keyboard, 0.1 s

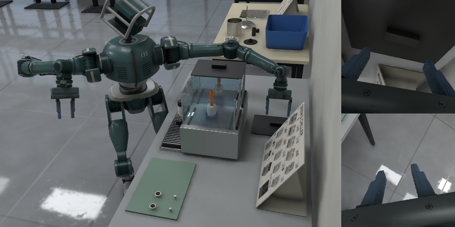R -506 853 1332, -2 86 -50, -88 -25 -40, 44. L 468 1070 1581, -11 91 -40, 96 0 -27, 92. Base. Camera 1158, -4 55 84, 100 7 0

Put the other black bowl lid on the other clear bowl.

L> d1 f12
